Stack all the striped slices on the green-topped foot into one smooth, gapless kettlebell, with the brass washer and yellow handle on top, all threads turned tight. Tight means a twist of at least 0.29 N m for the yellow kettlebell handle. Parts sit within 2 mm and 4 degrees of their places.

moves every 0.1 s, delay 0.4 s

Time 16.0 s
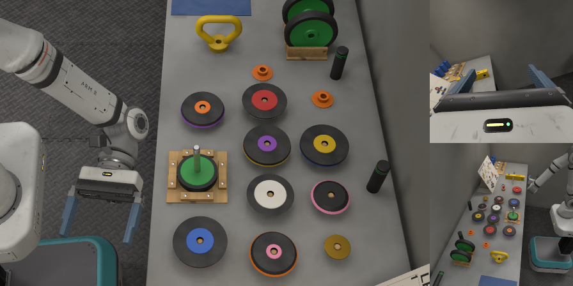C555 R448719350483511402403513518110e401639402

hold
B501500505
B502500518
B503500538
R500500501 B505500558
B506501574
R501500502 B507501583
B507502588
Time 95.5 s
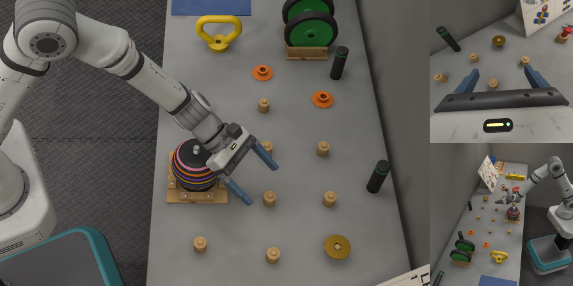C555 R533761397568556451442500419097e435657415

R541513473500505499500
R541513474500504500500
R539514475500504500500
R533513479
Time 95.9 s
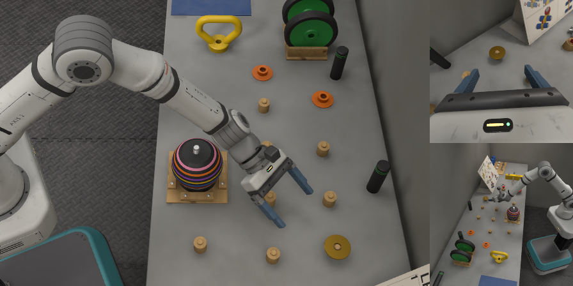C555 R552767386563555445435500424097e449669411

R525512484500502499500
R515511491
R506510497
R501506500
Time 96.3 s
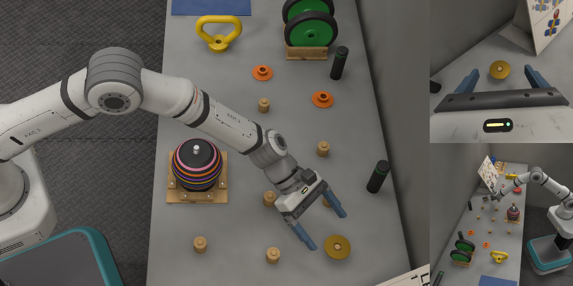C555 R568773375560556442430500428097e459684406

R500501500
hold
hold
R499501500500500500476
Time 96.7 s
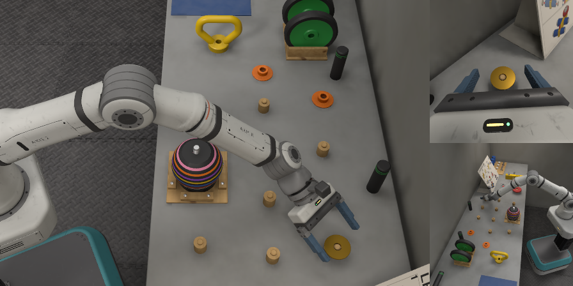C555 R572777373559555441430500429097e462689405

R499503499
R499505499
R500506499
R500506500
R500505500
R500503500
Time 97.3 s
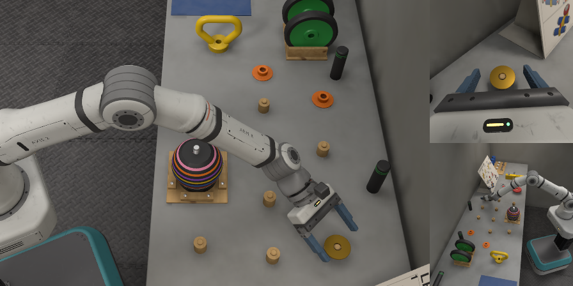C555 R572778373559555441430500429083e463690405

R500502500
hold
hold
hold
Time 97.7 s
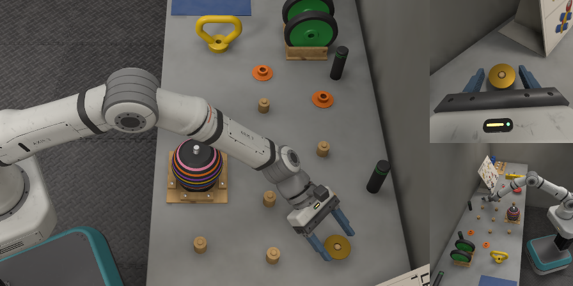C555 R572781373559555441430500429073e463691405

R499499500500500500460
R499499500500500500460
R500499500500500500460
hold
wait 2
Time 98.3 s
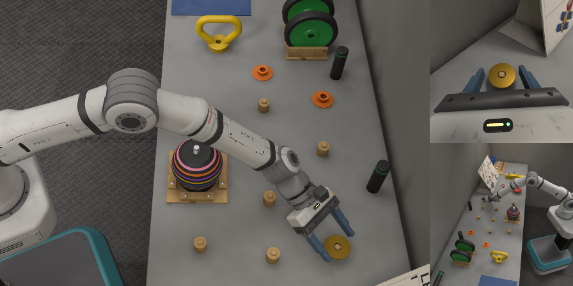C555 R572781373559555441430500429073e463691405

R500500500500500500460
R500500500500500500490
R500496500500500500490
R500490500500500500490
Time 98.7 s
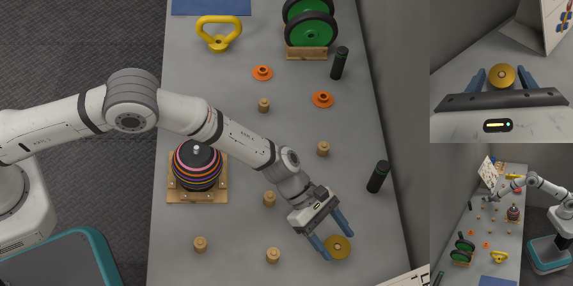C555 R572781373559555441430500429059e463691405

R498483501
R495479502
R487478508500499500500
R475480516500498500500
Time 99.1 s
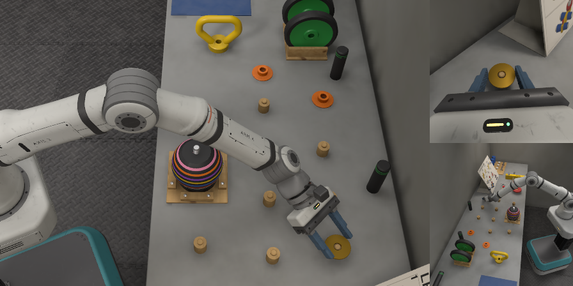C555 R572780373559555441430500429057e463690405

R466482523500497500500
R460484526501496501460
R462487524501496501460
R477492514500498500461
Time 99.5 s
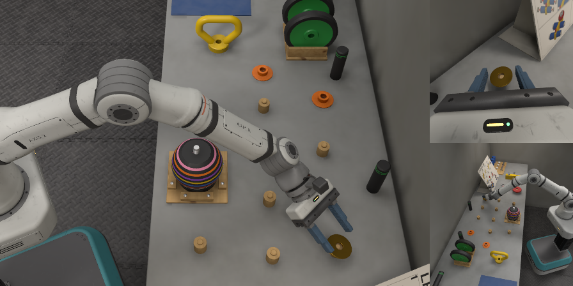C555 R568771375560555442431500428058e457681407

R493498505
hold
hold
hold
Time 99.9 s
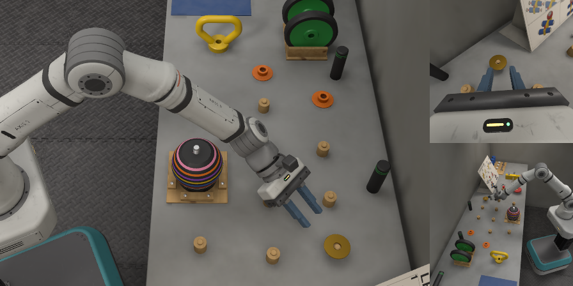C555 R552765385563555446435500424025e448668410

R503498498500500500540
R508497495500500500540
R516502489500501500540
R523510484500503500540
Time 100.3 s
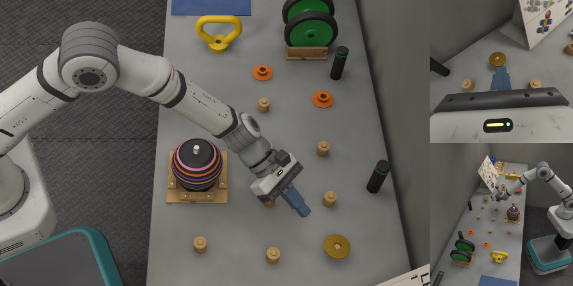C555 R552765385563555446435500424000e448668411

R530517480500504500540
R533520479500503500540
R528519481500502500540
R521518485500502500533
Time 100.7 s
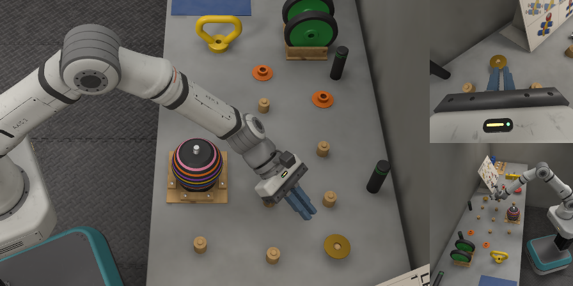C555 R557765382562555445434500425017e452673409

R512514492
R504510497
R500505499
R500501500
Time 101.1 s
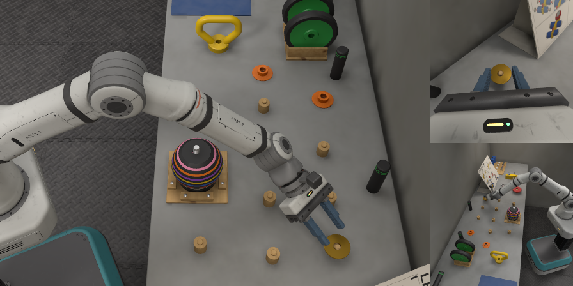C555 R570774374559556442430500428053e461686406

hold
hold
R500501500
R500503501500500499500
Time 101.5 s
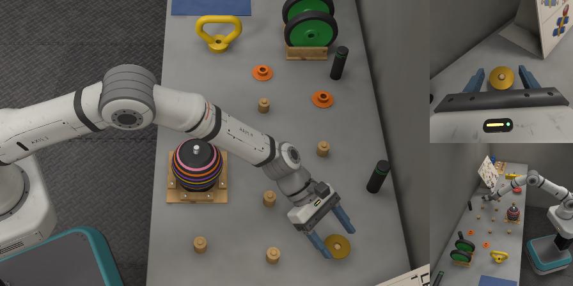C555 R572777373559556442430500429073e462689405

R500505501
R500506500
R500505500
R500505500
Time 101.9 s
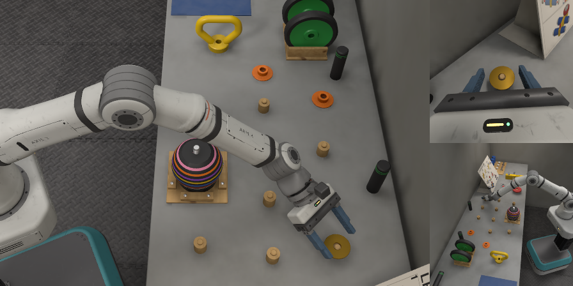C555 R572778373559555442430500429073e463690405

R499503500
R499502500
hold
hold
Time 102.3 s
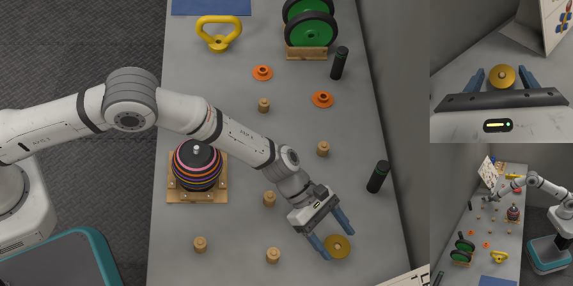C555 R572780373560555442430501429073e463691405

hold
R500499500500500500460
R500499500500500500460
R500500500500500500460
R500500500500500500460
R500500500500500500460
R500499499500500500490
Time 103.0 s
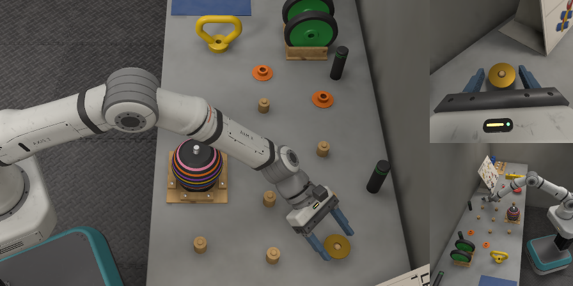C555 R572781373560555442430501429071e463691405

R500496499500500500490
R500489500500500500490
R498482501
R495478503
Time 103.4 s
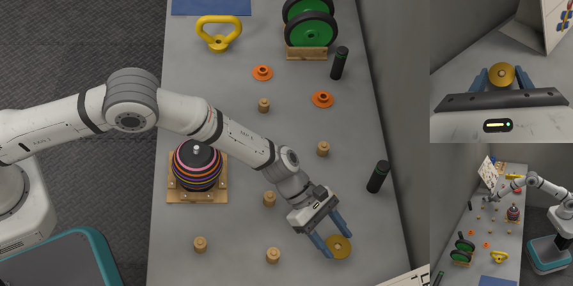C555 R572781373560555442430500429057e463691405

R487478508500499500500
R475481516500498500500
R466482523500497500500
R461483527500496500500
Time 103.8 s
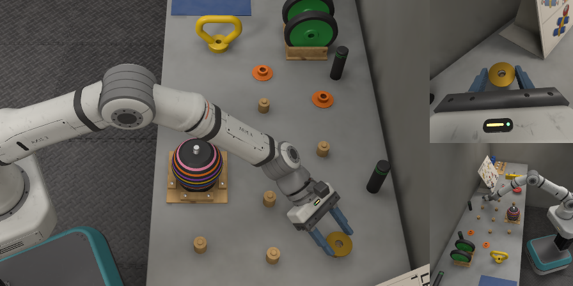C555 R571774374560555442430501429057e461687406

R458485527500496501500
R457486528500495501500
R457486528500495500500
R458486528500495500500
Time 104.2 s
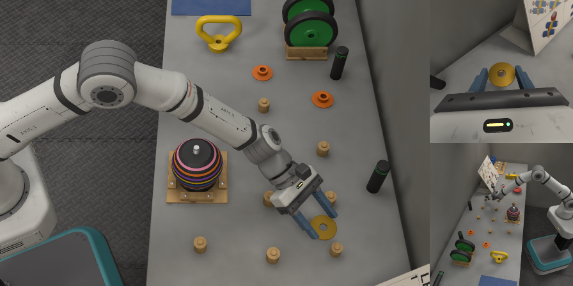C555 R558767382563555445433501425057e452673409

R458486528500494501500
R458487528500494501500
R457486528500494500500
R458486528500494500500
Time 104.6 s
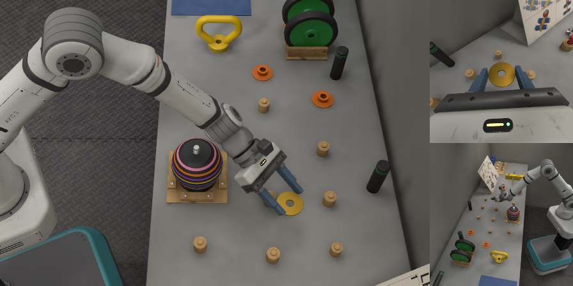C555 R540761394567555449439501421057e439659414

R458486528500494501500
R458487528500495501500
R458488528500495500500
R458490528500496500500
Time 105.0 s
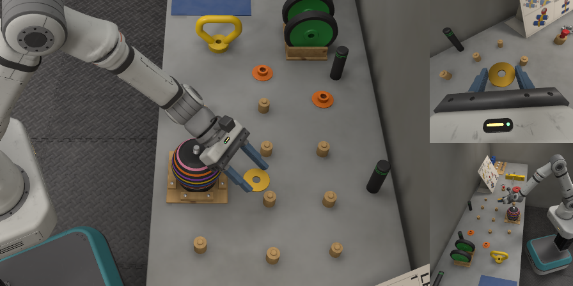C555 R521755405571555456447500415057e424649417

R462495525500496501500
R469502521500497501500
R479508514
R489511508500499500500
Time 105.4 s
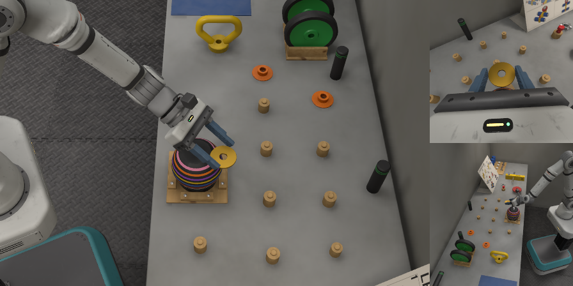C555 R503749417574555461453500412057e409642419

R496509503
hold
hold
hold
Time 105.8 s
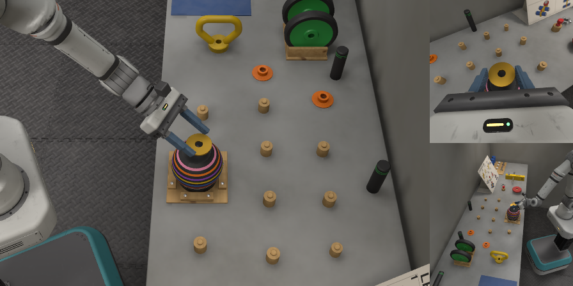C555 R493752423575555463456500410057e405641421

R500501500
R499504500501500500500
R498506500
R499507500
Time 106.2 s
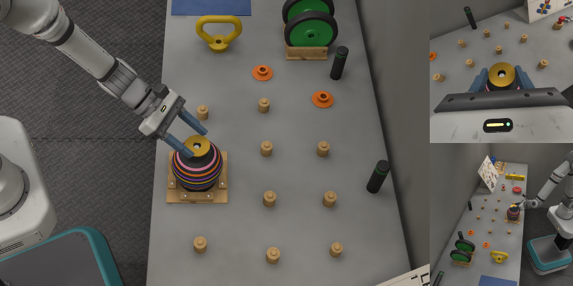C555 R493753423575555464456500410057e405641421

R500508501
R500509500
R500507500
R500504500
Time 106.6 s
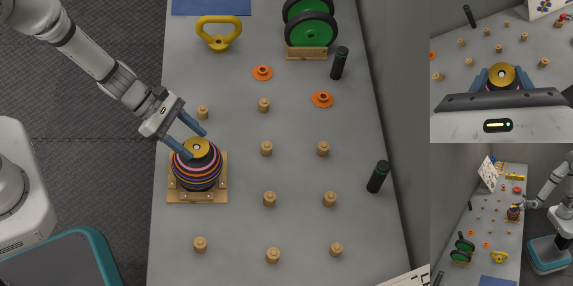C555 R492755423575556464457501410057e407642422

R500503500
R500503500
hold
hold
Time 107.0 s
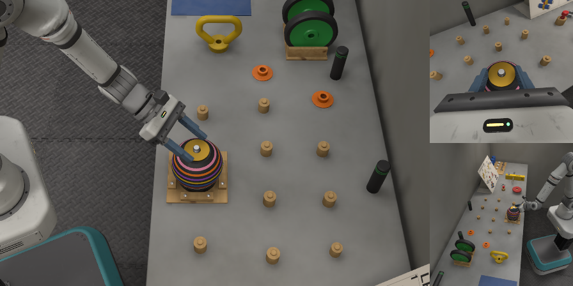C555 R492758424575556464457501410057e410643424

R500500500500500500510
R500499500500500500507
hold
R500498499
R500494500
R500489501
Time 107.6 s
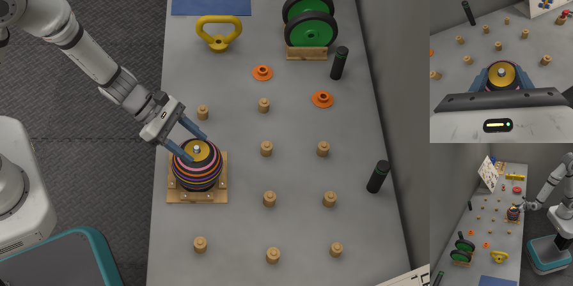C555 R492759424575555464457501410057e410644424

R501484509501499502500
R502482519502498504500
R504485533503497506500
R506490545504495507500
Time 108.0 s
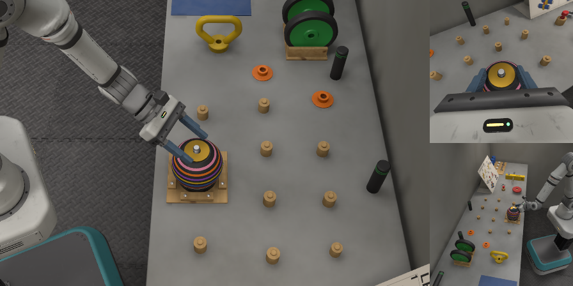C555 R492757424575556464457501410064e408643423

R508496552504494509500
R507500553505494511500
R507501553505494512500
R508501553505493513500
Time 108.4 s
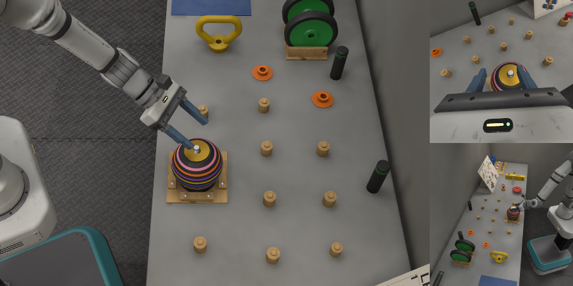C555 R494750437572563470460501408064e403641423

R507502553505492514500
R507502552505492514500
R507502552505492515500
R507502552504492515500
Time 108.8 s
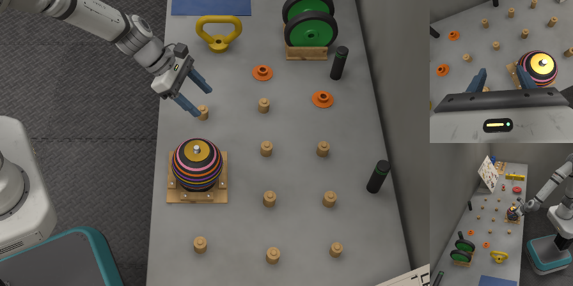C555 R496750457563575478467500405064e406643429

R507502552504492515500
R507502552504493515500
R507502551503493515500
R507503551502493514500
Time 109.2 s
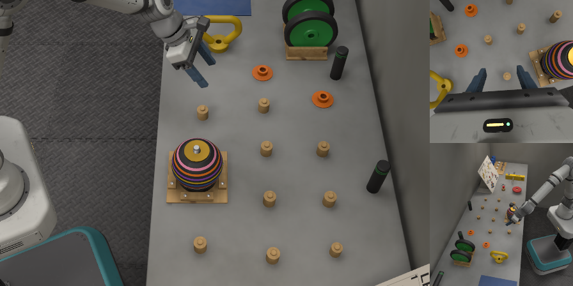C555 R498751480546588490478500402064e413649437

R507502551502493513500
R507502551502494512500
R507502551501494511500
R507503549501495510500
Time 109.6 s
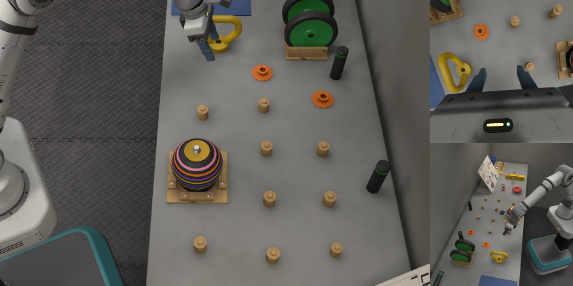C555 R500752502526597497489500401064e423660448

R506504543501496508500
R505504535501497505500
R504504523501499503500
R502504513501500502500
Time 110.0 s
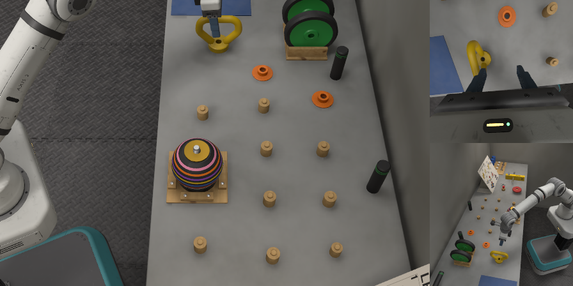C555 R503753524508600500498500400064e434680462

R501502506
hold
R500499500
hold
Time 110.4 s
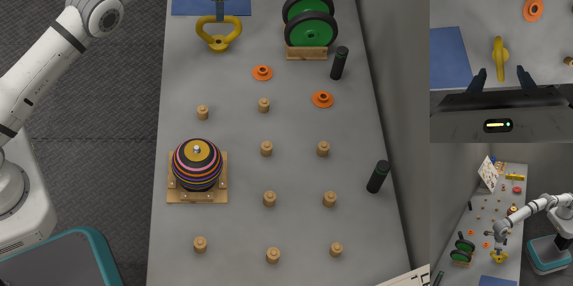C555 R504756537500600500502500400064e439699470

R500500499500500500478
R499506498
R497512496499501499500
R497519496
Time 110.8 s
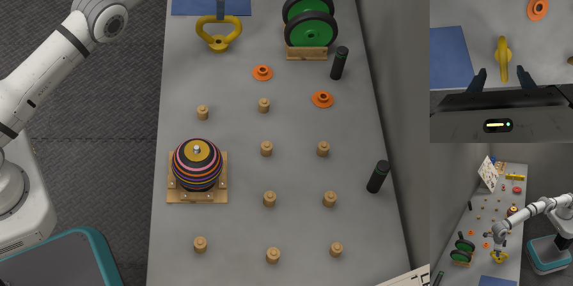C555 R504756538500600501502501400064e439700471

R497523498
R499525499
R500521499
R500515499
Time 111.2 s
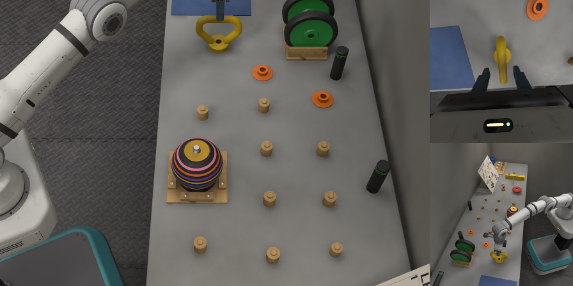C555 R503760537500600500501500400042e438697470

R500510500
hold
hold
hold
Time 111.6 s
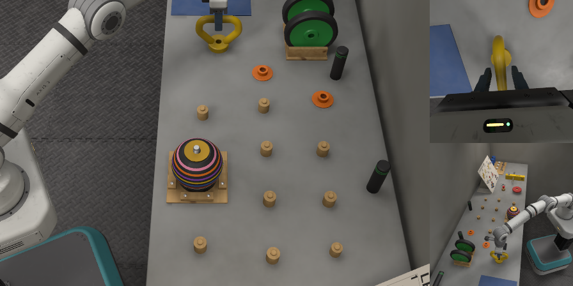C555 R503769536500600500501500400042e439698470

R500500500
R500500500500500500460
R500500500500500500460
R500499500500500500460
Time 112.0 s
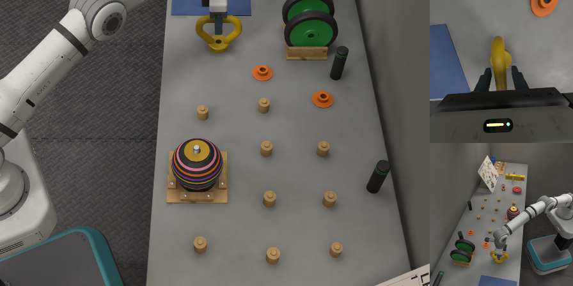C555 R503771537501600500501500400042e439698470

R500500500500500500461
hold
R499500499
R500499499
R500493499
R499485497500501500500
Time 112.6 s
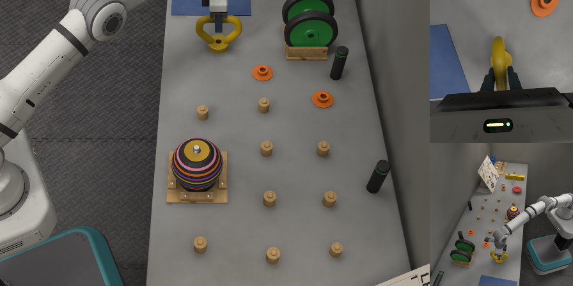C555 R503771537501600500501500400021e439698471

R498477488500504500500
R496473476501509500500
R495470462501514500500
R494471452500519500500
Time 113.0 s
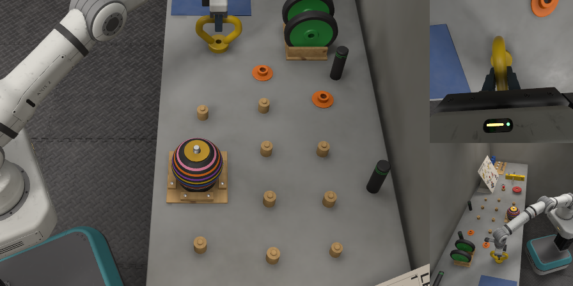C555 R503771537500600500501500400021e439698470

R492474448500522500500
R492479449500524500500
R493480452500525500500
R493481454499525500500
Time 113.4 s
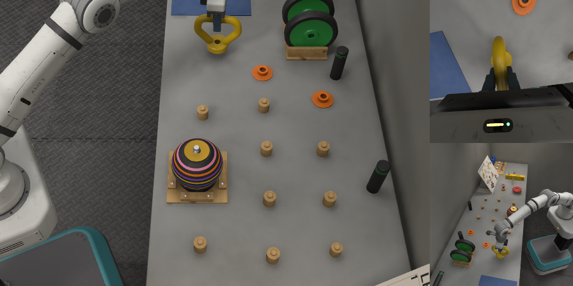C555 R502761525500600500485500401021e435679460

R493481456500525500500
R494482458500526501500
R495482458500526501500
R494483459500525500500
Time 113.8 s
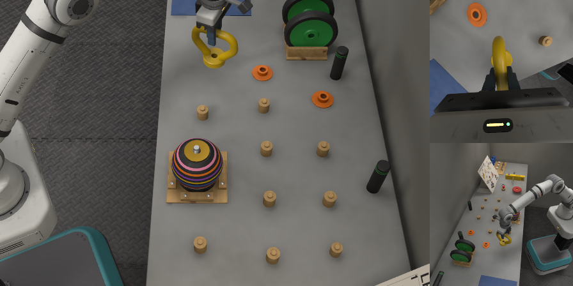C555 R500754503500600500450500413021e429664447

R494482460500525500500
R494482459500525500500
R495483459500525500500
R494483458500525500500
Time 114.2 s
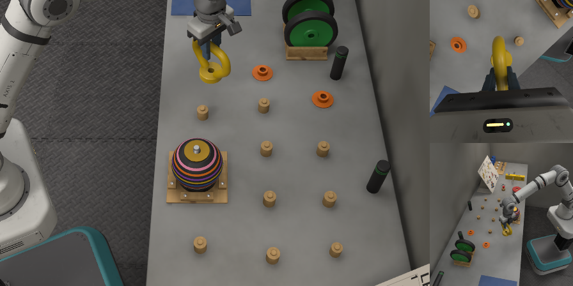C555 R498748485500600500421500438021e424655436

R494482458500525500500
R494482456500525500500
R493481454500525501500
R493481452500525501500
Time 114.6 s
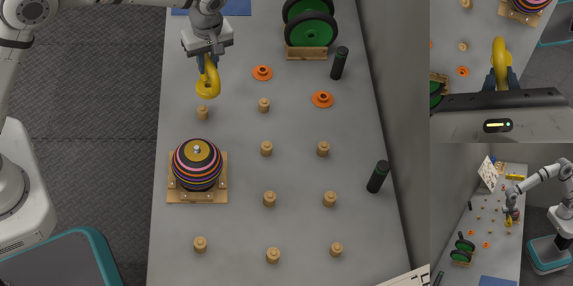C555 R496742467500600500404500472021e418648426

R493482450500523500500
R493485449499521500500
R494491455499517500500
R495499465500512500500
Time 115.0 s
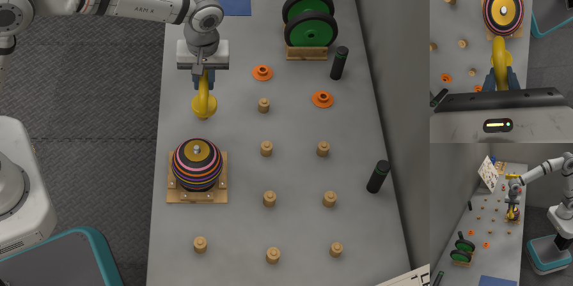C555 R494736448499600500400499510021e412643417

R497505479500508500500
R498506490500504500500
R499503497
R500499500500500500500
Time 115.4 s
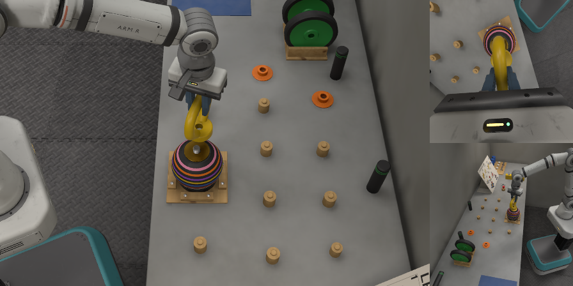C555 R492732428499600500407499538021e407640410

hold
hold
R497497501
R495498502
